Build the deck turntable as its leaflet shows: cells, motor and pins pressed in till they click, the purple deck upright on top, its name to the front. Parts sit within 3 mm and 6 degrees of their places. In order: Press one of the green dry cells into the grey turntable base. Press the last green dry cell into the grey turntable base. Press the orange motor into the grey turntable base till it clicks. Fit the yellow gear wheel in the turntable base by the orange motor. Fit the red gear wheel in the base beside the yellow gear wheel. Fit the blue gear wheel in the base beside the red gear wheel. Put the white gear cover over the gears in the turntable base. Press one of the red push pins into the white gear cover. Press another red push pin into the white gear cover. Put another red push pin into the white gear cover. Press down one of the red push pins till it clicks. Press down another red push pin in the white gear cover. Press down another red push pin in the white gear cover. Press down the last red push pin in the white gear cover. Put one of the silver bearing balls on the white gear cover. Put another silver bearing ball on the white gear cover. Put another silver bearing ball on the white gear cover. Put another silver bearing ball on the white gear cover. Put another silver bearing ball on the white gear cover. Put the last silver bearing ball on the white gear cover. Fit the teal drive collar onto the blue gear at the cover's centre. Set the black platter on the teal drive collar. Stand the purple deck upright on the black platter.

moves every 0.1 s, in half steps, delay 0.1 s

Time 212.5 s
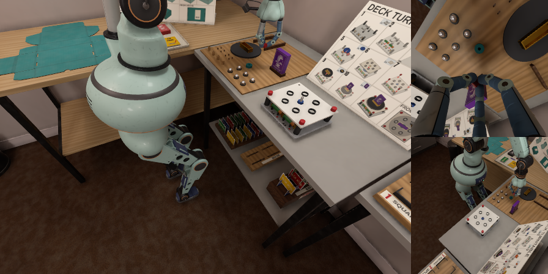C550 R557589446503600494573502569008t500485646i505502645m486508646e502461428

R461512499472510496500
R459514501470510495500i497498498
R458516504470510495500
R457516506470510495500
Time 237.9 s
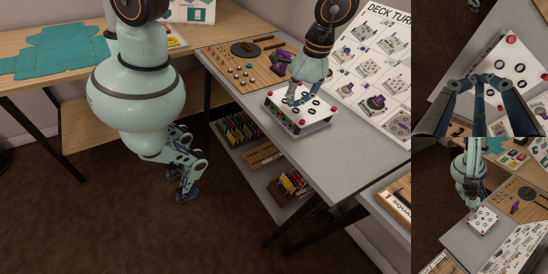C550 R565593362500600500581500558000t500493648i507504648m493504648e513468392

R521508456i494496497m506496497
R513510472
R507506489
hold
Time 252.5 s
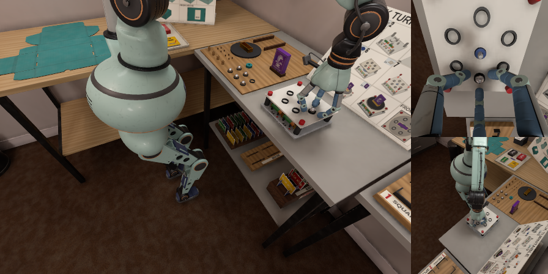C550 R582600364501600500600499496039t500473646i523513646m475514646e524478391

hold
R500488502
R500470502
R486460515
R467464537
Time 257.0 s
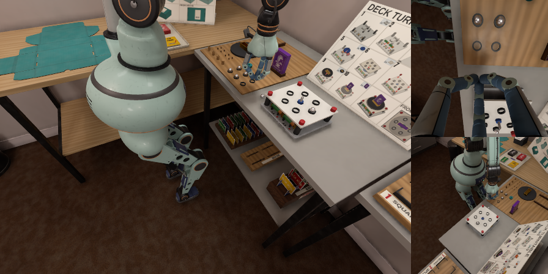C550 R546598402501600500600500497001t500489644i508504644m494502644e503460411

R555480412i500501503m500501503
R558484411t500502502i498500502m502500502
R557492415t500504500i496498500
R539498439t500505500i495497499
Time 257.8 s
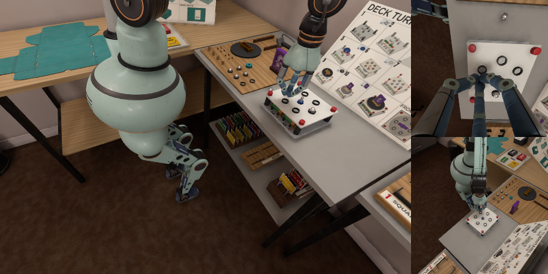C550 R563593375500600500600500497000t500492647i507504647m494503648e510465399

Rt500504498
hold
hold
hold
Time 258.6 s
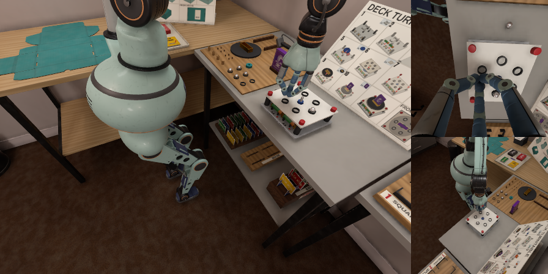C550 R564593375500600500600500497000t500492647i507504647m494503648e510465399

R501496504500504500500t500502498i497498497m504497497
R501494513500512500500t500496499i503502498m497502498
R503492523500522500500t500490499i509505499m490506499
R505490532500532500500t500490500i510506500m489507500
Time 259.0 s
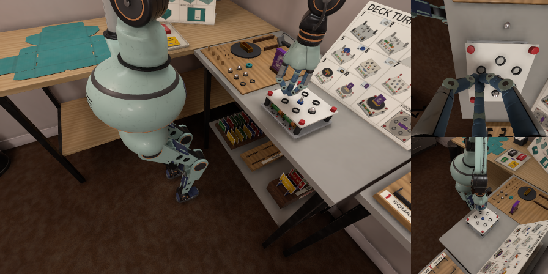C550 R564592376500600500600500493001t500490646i508504646m494503647e510464400

R504490536500536500500m491505501
R503490538500536500500i503503501m496502501
R506492536500536500500m499501500
R506496536500538498500
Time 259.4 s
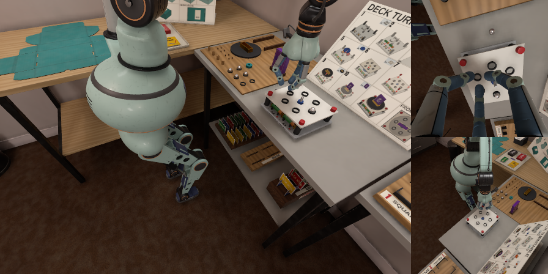C550 R565590384500600499595499467023t500481646i517509646m483509647e508463403

R505498538500538498500
R503500538502536500500
R506506536502536500500
R506510536500538500500
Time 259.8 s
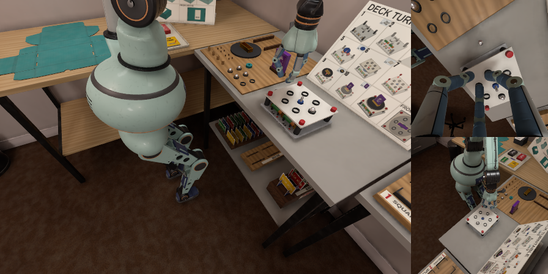C550 R566589392501600499581499442023t500481646i517510647m483510647e508463407

R505518538500538500500
R505526538500536500500
R506542534500536500500
R505564532500534498500
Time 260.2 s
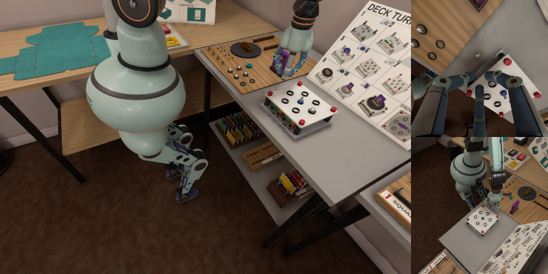C550 R567593400500600498562498421023t500481646i517510647m483510647e511465410

R504572526500526498500
R501562513500512500500
R501540504500504500500
R500516502
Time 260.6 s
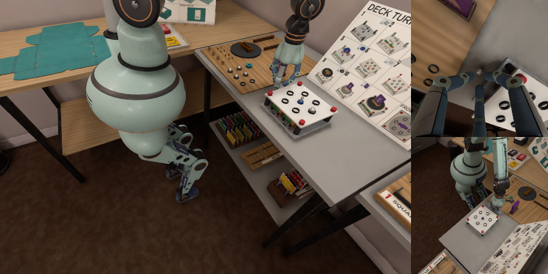C550 R568607405500600498546498411023t500481646i517510647m483510647e520472412

hold
hold
R500500498
R500510498500502498500
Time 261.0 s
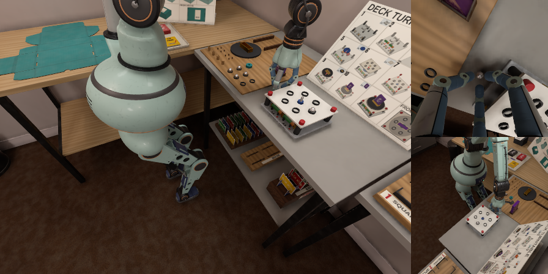C550 R568609406500600498545498411023t500481646i517510647m483510647e521473412

R500522498
R500522498
R500516500
R500510500
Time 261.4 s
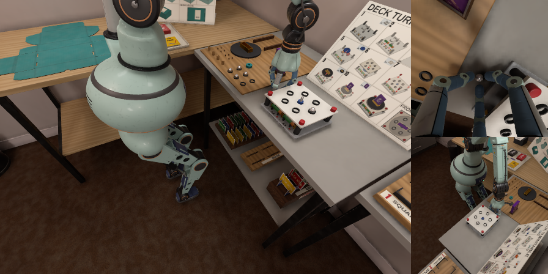C550 R568613405501600498545498410023t500481646i517510647m483510647e523475412

hold
R500502500
hold
hold
hold
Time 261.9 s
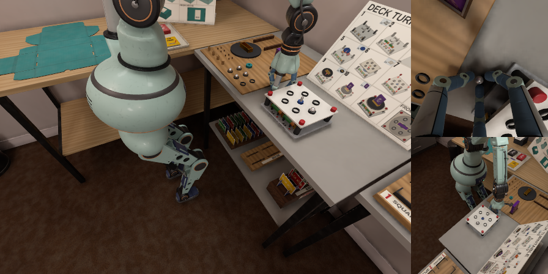C550 R568614405501600498545498411023t500481646i517510647m483510647e524476412

Rt500505500i495497500m504497500
hold
Rt500505500i495497500m504497500
Rt500505500i495496499m505498500
Rt500501500i498498499m502499499
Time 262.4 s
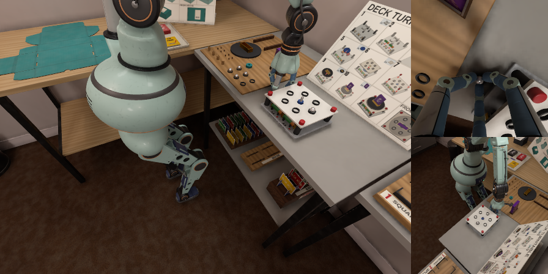C550 R568614405501600498545498411014t500485647i512508647m487507647e524476412

Rt500503498i494496497m506497497
Rt500507496i490494494m510494494
Ri489494494
hold
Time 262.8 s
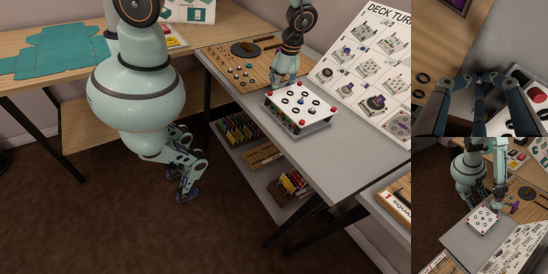C550 R568614405501600498545498411012t500486646i511507647m488507646e524476412

hold
R500480500
R500458498i491495495
R500436490
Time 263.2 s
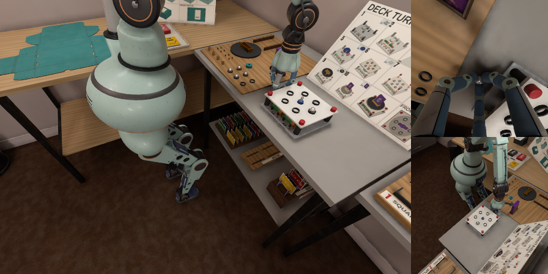C550 R568611405501600498545498411011t500486646i511507647m488506646e523475412

R502424476
R503428445
R506444415500498500500
R507464399
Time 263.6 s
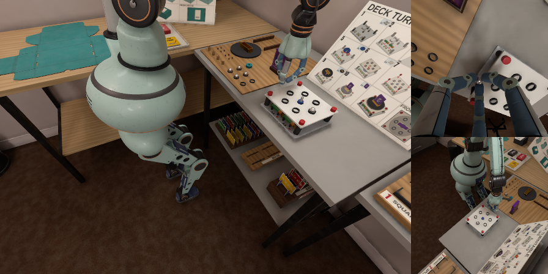C550 R568596397501600498545498411011t500486646i511507647m488506646e514467409

R508478395
R506492395498498501500
R504504402
R504516429
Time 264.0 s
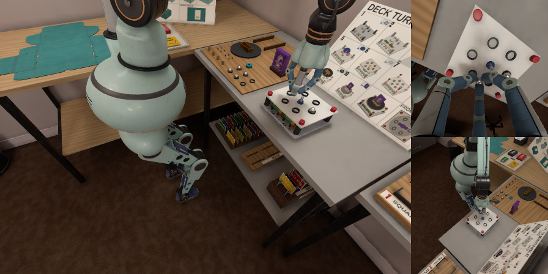C550 R570592374501600498546498411011t500486646i511507647m488506646e513466400

R503522460500498500500
R502514482
R499504496498500500500
R500500500
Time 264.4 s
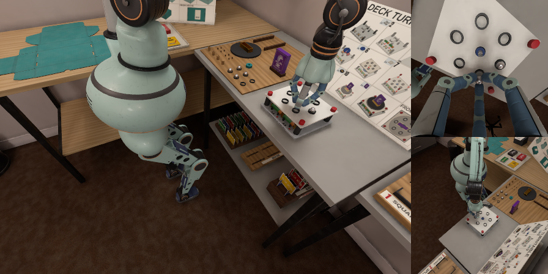C550 R570595365501600499547498412011t500486646i511507647m488506646e516470394

hold
R500502500
R500512500
R500522498
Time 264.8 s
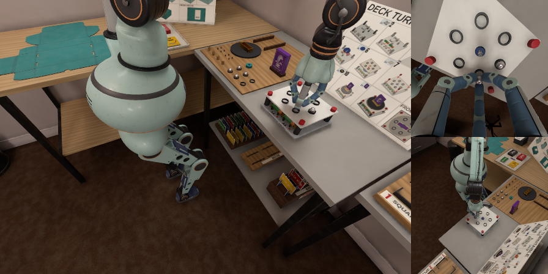C550 R570596365501600498547498412011t500486646i511507647m488506646e516470394

R500522498
R500516500
R500508500
hold
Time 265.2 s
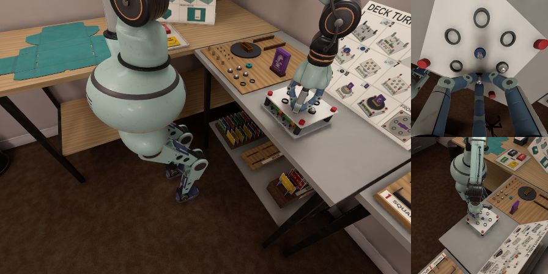C550 R570600365501600498547498412011t500486646i511507647m488506646e518472393

R500502500
hold
Rt500505497i493496496m506496496
Rt500502499i498499499m502499499
Rt500499500i501501500m499501500
Rt500497500i503502500m497502500
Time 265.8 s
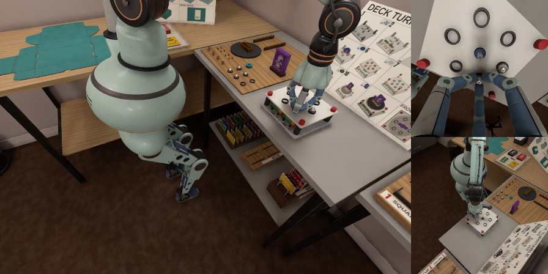C550 R570600365501600498547498412012t500486646i512507647m487506646e518472393

Rt500495500i504502500m496502500
Rt500486500i512507500m488507500
Rt500489500i510506500m491506500
Rt500494500i507504500
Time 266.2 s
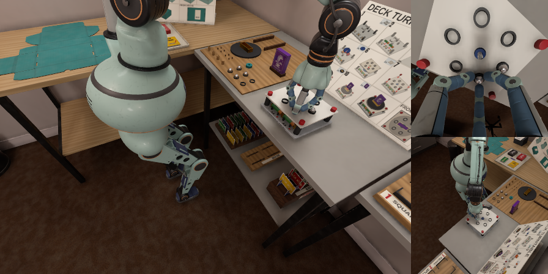C550 R570600365501600498547498412025t500479646i517510647m482510646e518472393

hold
hold
R500496500
R500480502
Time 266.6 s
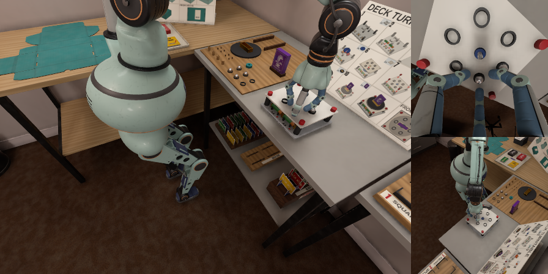C550 R570600365501600498547498412040t500472646i524514647m476514646e518472393

R496462507
R484460535
R472468567
R465486588
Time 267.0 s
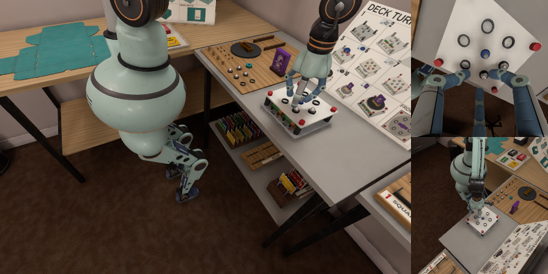C550 R568593370501600498547497412040t500472646i524514647m476514646e514468396

R459502597501500502500
R458512599
R458516599
R458520599
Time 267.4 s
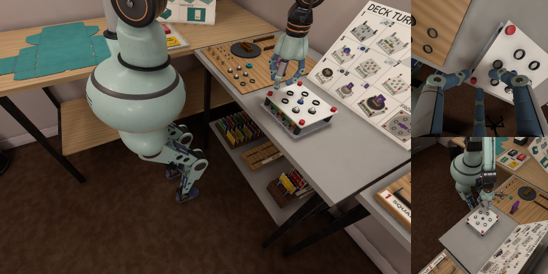C550 R559594392500600498547498412040t500472646i524514647m476514646e508462406

R459522595504500501500
R459526597
R459528595
R459532595
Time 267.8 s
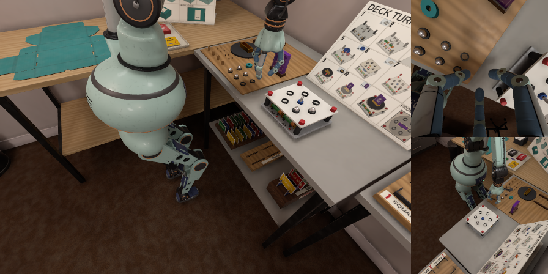C550 R550599413500600498547498412040t500472646i524514647m476514646e505461414

R462534592
R471530569
R480524549
R491514522
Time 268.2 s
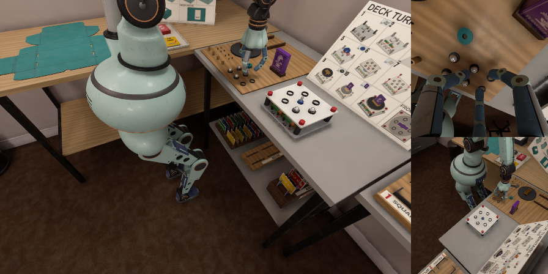C550 R543605430500600498547498412040t500472646i524514647m476514646e507463423

hold
R500500500502500500500
hold
hold
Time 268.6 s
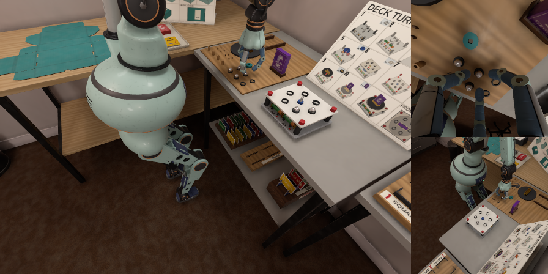C550 R542607432500600499547499412040t500472646i524514647m476514646e507464425

R500512500t500505500i495497500m503498500
R500524502
R500526502t500505500i495497499m503498500
R500522500t500505500i495497499m504498500
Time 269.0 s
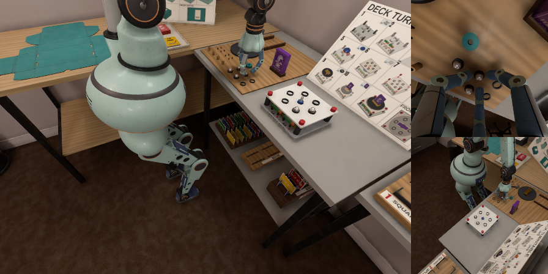C550 R542610432500600499547499412032t500477646i520512647m478513646e510466425

R500512500t500505500i496497500
Rt500505500i496498500m504498500
Rt500505500i496498500m504498500
Rt500505500i496498500m504498500
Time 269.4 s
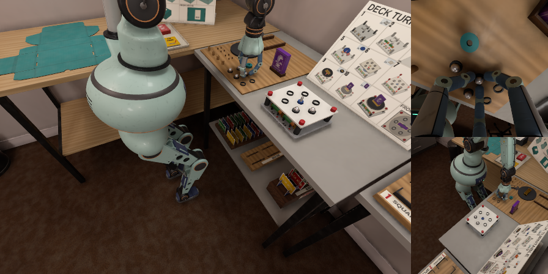C550 R542612432500600499547499412021t500483646i515509646m482510646e512468426

R500500500500500502500t500505500i496498500m504498500
Rt500499500i496497500m504498500
Ri501500500m504497500
Rt500503499i498498499m501499499
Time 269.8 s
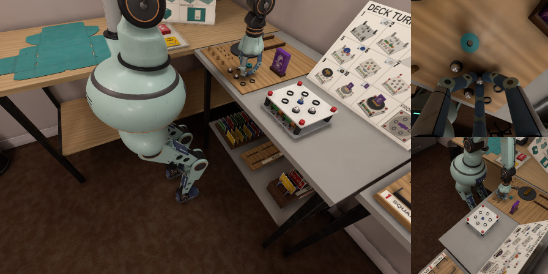C550 R542612432499600499547500412015t500485647i512507647m486508647e512468426

Rt500508497i493496496m505497497
Rt500508497i492496496m505497497
R500498500i491495496m506496497
R503482497t500506497i491495495m507496496
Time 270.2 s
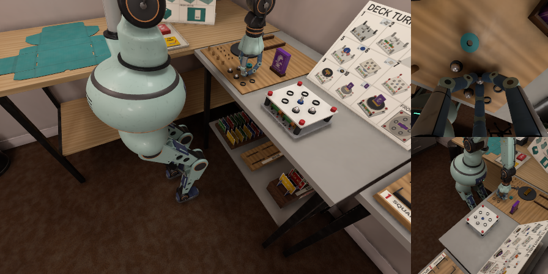C550 R542612432499600499547500412012t500487646i512507646m487508646e512468426

R509462488t500507497i490494495m508495496
R527450465t500508496i490494494m510495495
R549450442
R562462426
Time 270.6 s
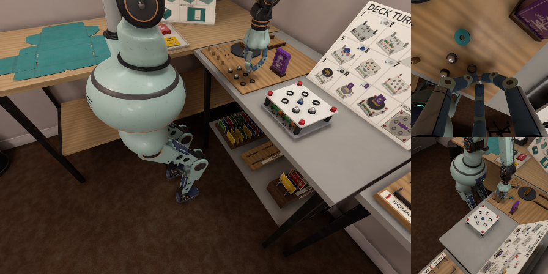C550 R546603427499600499547500412011t500487646i511507646m487508646e507464423

R566472421500500500500
R566478419
R566482419
R568486419
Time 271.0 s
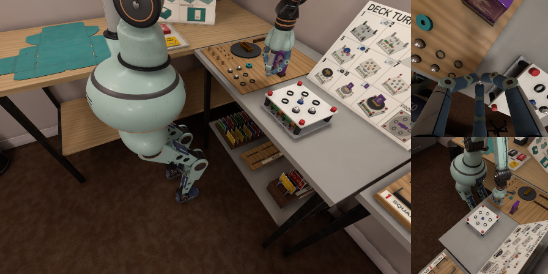C550 R561597410499600500547501412011t500488646i511507646m487508646e509464414

R569486417
R569490417
R568494419
R566496421
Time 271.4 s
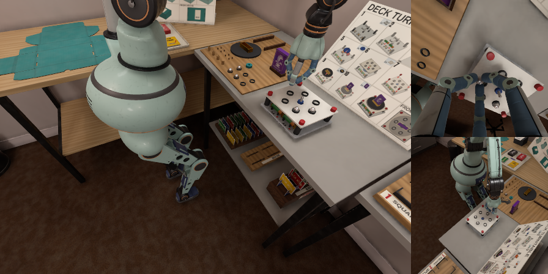C550 R576595391499600500547501412011t500488646i511507646m487508646e516469406

R563500422
R551504438
R534508459499500498500
R517506479
